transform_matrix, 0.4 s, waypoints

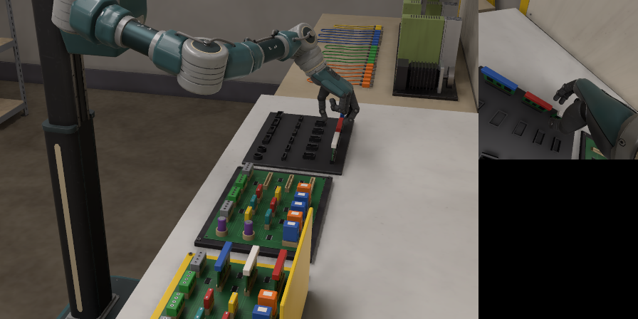R 638 59 95, -1 1 -100, 100 -1 -1, 38, tips 15 20 125, 24 73 126, 6 73 125, -10 40 66, -22 39 59. Base. Camera 792 -1431 697, -24 87 -44, 96 26 0
matrix: 0.007 1.000 -0.011 0.638 1.000 -0.007 0.010 0.059 0.010 -0.011 -1.000 0.095; gripper: 0.038; thumb: 0.015 0.020 0.125; index: 0.024 0.073 0.126; middle: 0.006 0.073 0.125; ring: -0.010 0.040 0.066; little: -0.022 0.039 0.059
base: 0.000 0.000 0.000

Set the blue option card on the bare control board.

matrix: -0.002 1.000 -0.003 0.647 1.000 0.002 0.005 0.198 0.005 -0.003 -1.000 0.091; little: -0.021 0.039 0.059
